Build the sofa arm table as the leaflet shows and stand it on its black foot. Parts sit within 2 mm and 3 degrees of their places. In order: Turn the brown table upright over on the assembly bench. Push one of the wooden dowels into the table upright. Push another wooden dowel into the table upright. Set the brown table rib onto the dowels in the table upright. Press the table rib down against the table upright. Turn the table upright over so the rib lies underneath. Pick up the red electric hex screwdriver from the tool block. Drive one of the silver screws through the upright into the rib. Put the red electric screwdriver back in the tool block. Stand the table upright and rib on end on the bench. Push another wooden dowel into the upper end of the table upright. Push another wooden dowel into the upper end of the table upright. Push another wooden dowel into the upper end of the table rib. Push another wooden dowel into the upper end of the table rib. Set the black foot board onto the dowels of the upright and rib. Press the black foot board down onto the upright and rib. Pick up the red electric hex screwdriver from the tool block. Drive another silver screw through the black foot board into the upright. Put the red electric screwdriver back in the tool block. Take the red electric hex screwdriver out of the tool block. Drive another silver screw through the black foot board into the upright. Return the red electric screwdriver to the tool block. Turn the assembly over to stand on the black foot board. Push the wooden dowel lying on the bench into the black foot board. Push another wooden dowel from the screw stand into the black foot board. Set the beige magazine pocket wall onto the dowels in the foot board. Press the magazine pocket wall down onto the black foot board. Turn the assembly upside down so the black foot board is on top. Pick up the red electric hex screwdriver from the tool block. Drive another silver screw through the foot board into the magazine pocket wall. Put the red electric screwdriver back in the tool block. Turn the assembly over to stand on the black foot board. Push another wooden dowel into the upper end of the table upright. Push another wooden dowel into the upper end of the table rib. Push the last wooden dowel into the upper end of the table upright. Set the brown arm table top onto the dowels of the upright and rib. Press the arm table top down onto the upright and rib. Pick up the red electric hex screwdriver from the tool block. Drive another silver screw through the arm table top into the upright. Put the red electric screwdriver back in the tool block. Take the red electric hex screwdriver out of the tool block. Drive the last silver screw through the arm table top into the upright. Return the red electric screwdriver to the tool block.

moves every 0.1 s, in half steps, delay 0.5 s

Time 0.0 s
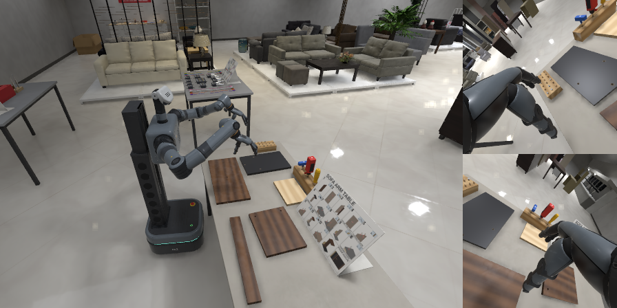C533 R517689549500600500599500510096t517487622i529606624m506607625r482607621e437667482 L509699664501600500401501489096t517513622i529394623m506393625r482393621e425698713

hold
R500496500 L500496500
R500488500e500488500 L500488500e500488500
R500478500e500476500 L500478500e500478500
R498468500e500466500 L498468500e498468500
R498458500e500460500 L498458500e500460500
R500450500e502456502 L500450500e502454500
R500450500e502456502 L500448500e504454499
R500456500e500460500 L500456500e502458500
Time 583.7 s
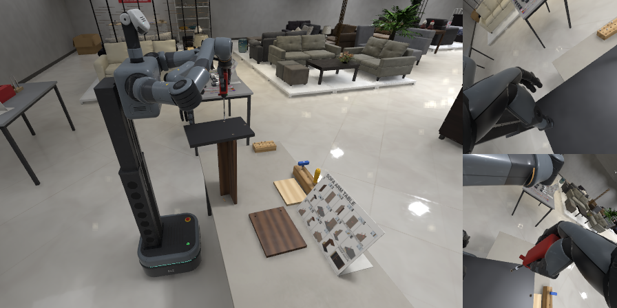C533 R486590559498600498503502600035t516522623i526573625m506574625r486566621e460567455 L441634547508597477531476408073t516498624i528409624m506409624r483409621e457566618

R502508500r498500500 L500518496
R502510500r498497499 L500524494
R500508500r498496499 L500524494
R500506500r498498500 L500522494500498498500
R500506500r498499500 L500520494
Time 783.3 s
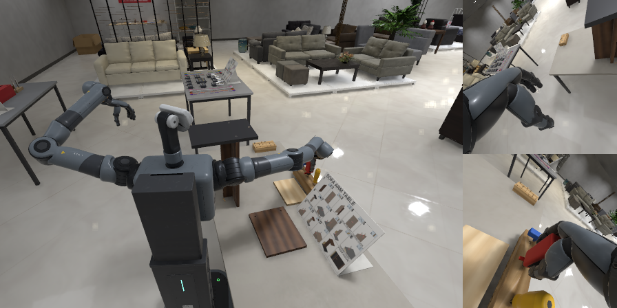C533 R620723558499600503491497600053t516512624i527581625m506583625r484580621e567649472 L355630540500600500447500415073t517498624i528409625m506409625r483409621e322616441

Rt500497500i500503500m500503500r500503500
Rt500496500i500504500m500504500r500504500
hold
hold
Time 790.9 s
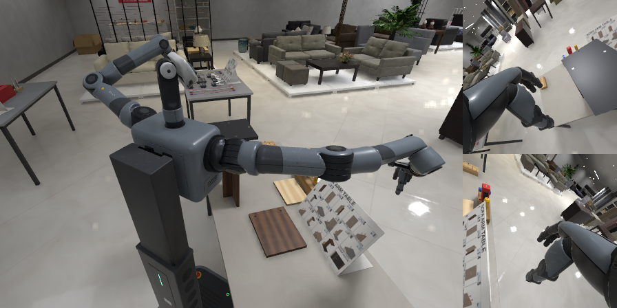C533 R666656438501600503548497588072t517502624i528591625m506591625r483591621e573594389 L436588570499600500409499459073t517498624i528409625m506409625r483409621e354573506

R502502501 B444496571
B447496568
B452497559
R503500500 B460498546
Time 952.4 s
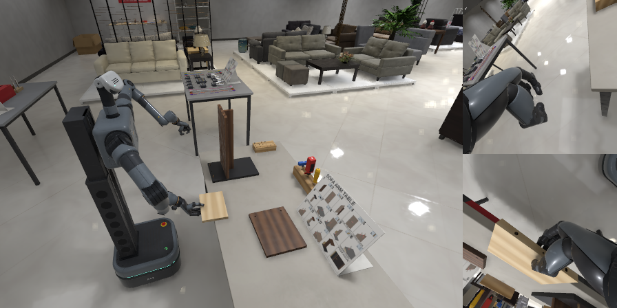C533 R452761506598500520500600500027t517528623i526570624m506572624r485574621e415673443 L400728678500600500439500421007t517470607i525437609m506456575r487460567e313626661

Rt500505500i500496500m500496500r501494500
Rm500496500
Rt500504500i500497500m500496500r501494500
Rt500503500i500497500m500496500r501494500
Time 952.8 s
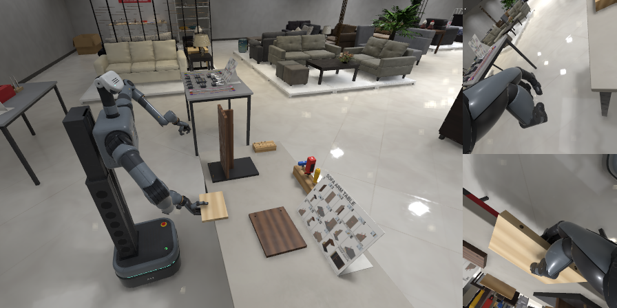C533 R457761507598500520500600500037t516520623i526574624m506574624r485574621e417672444 L401728678500600500439500421007t517470607i525437609m506456575r487460567e313626661

Ri500497500m500496500r501494500
Rt500503500i500497500m500496500r501494500
Rt500503500i500497500m500496500r500499499
Rt500503500i500497500m500496500
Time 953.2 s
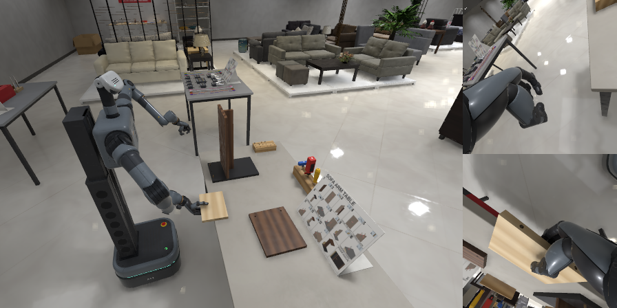C533 R457761507598500520500600500029t516525623i526570624m506570624r485569621e417672444 L401728678500600500439500421007t517470607i525437609m506456575r487460567e313626661

Rt500503500i500497500m500495500r500500499
Rt500503500i500497500m500501500
R500498500t500503500i500501500
Rt500503500
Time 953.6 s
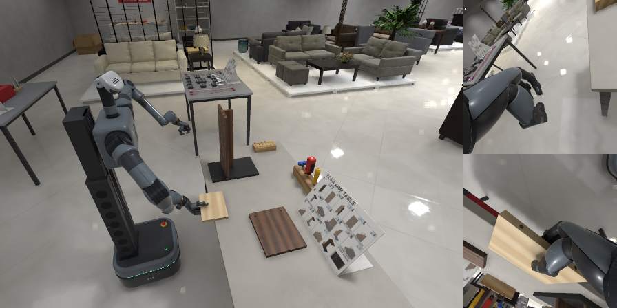C533 R457761507598500520500600500023t517527623i525567624m506566624r486564622e417672444 L401728678500600500439500421007t517470607i525437609m506456575r487460567e313626661

Rt500503500
Rt500503500
Rt501506498i500497499m500497499
Rt503524490i499486496m500492497r500496499
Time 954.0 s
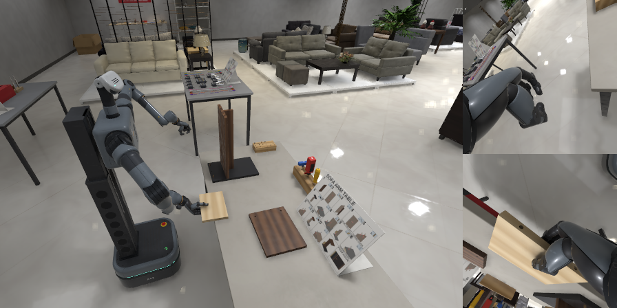C533 R457761507598500520500600500017t517530623i525565624m506564625r486564621e417672444 L401728678500600500439500421007t517470607i525437609m506456575r487460567e313626661

Rt506539478i498477491m500486494r501493498
Rt507542474i498475489m500485493r501492497
Rt507542475
Rt507541475i498475489
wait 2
R498494500
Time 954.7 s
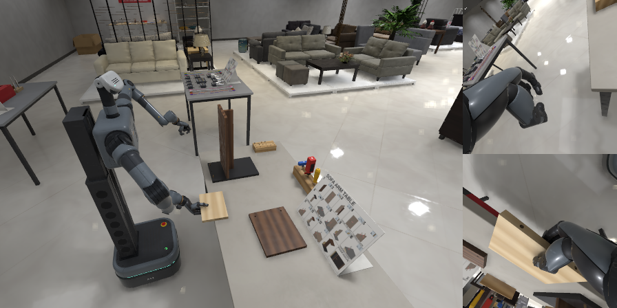C533 R457761507598500520500600500012t517536622i525564624m506564624r486564621e417672444 L401728678500600500439500421007t517470607i525437609m506456575r487460567e313626661

R498488500
R500482500e506486498
R502476500
R500466500
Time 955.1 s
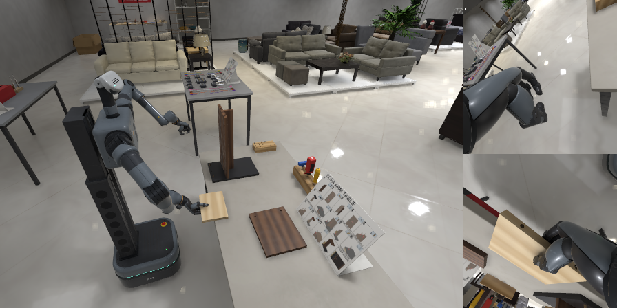C533 R457761507598500520500600500011t516536622i525564624m506564624r486564621e417672444 L401728678500600500439500421007t517470607i525437609m506456575r487460567e313626661

R498456500
R496452500
R496452498
R496452500
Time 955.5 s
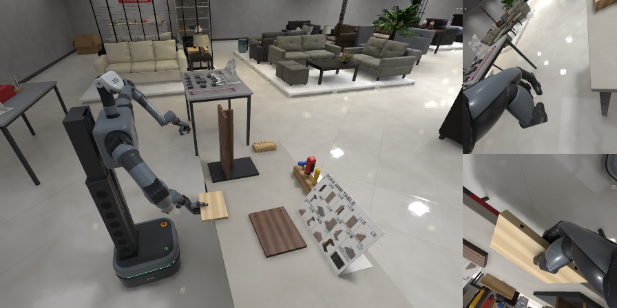C533 R457759507598501520499600500011t516536622i525564624m506564624r486564620e417669443 L401728678500600500439500421007t517470607i525437609m506456575r487460567e313626661

R498456500
R498472500
hold
hold
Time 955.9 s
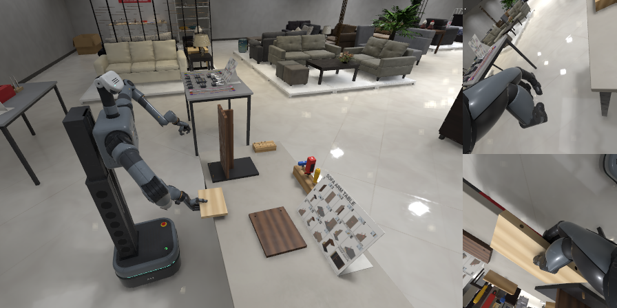C533 R456751507598501520499600500011t516536622i525564624m506564624r486564620e417665440 L401728678500600500439500421007t517470607i525437609m506456575r487460567e313626661

hold
Lt500501502i500498502m500500501
Lt499507508i501490510m500499511r500501505
Lt499522515i502474516m500489531r500499524
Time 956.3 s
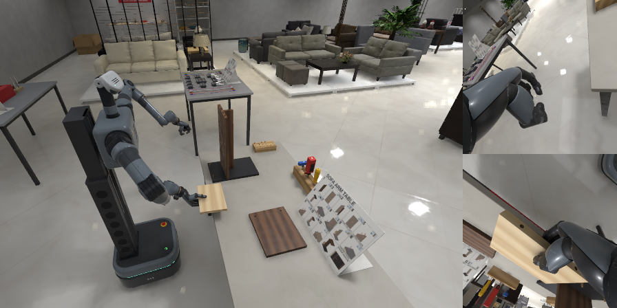C533 R456742507598501520499600500011t516536622i525564624m506564624r486564620e416659437 L401728678500600500439500421007t517470607i525437609m506456575r487460567e313626661

R500498500502500498500 Lt500535514i503464512m500461546r499473549
Lt501532508i503469504m500440538r496445550
R500498500500500498500 Lt501522500i502484499m500454519r495436529
Lt500510497i501493498m500473502r497461507
Lm500488499r498481498
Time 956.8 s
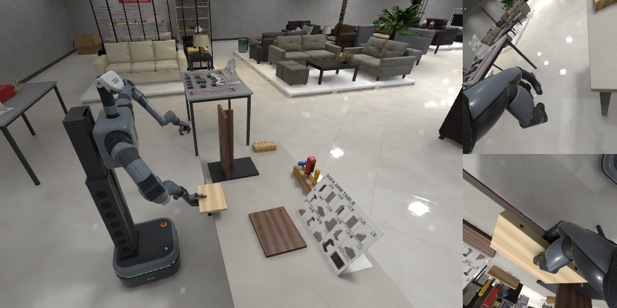C533 R456742507598501520499600500011t516536622i525564624m506564624r486564620e416660437 L401728678500600500439500421014t517474612i526431616m506456581r487461569e313626661

Lr499492499
hold
Lt500501500
hold
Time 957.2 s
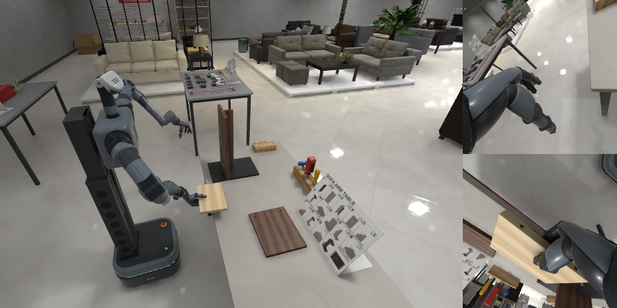C533 R456742507598500520500600500011t516536622i525564624m506564624r486564620e416660437 L401728678500600500439500421091t517508623i529396624m506405626r484414623e313626661

hold
hold
hold
hold
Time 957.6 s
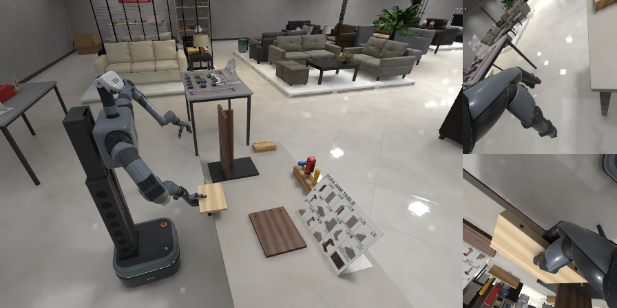C533 R456742507598500520500600500011t516536622i525564624m506564624r486564620e416660437 L401728678500600500439500421096t517513622i529395624m506393625r482393622e313626661

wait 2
R500490512502492488500 L532486472494502500500t500492502i500502501m500502500r500501500
R500484524504482476500 L566472442488502502500t500486502i499507501m500507500r501507500
R500482530506480472500 L580466432486502504500t500482502i499512501m500512500r501512499
R500480530506478472500 L580468430484504504500t500487500i499512500m500511500
R500480530506478472500e510510514 L578468432486504502500t500489500i499510500m500511500r501510499
R500480532506480472500 L578466432486502502500t500489500i499510500m500512500r501512500
R502480532506480472500 L578466432486502502500t500492500i499511500m500512500r501513500
R502480530506480472500 L576468432486504502500t500493500i499510500m500512500r501513500
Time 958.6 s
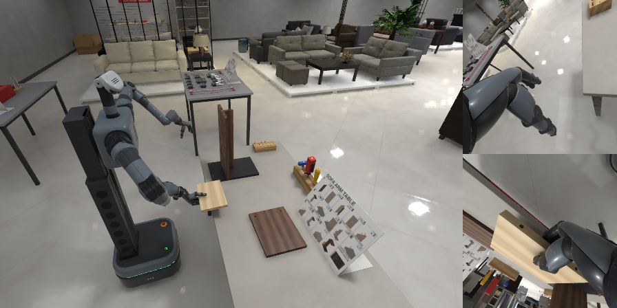C533 R456740510596491526509600502011t516536622i525564624m506564624r486563620e416661437 L407725672500600495438496421094t517507623i529398625m506395625r482395622e314630662

R502480530506478470500 L572466426484504502500i500503500m500505500r500505500e574540496
R502480530506478472500 L566466424484502502500i500504500m500505500r500505500
R502478530506480472500 L562464422486502502500t500497499i500504499m500502499
R502478532506480472500 L556464416484502502500t501485497i499511498m500506499
